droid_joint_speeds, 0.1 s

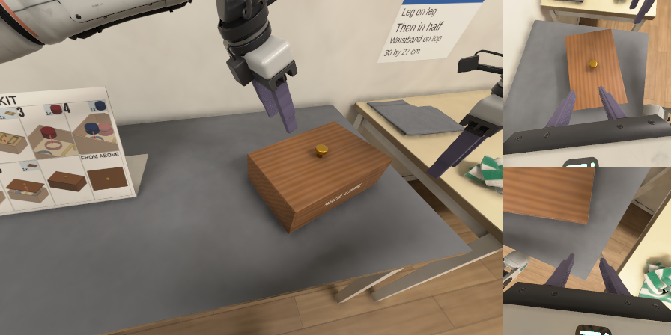R joints 126 66 -123 88 -76 92 -10, 461 -440 157, 0 0 -100, 49 -87 0, 62. L joints 108 15 -87 83 -77 74 9, 513 -64 248, 21 -38 -90, -87 -49 1, 58. Torso joints 303. Base. Head 0 46. Camera 150 0 473, 69 0 -72, 0 -100 0

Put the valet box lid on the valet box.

done
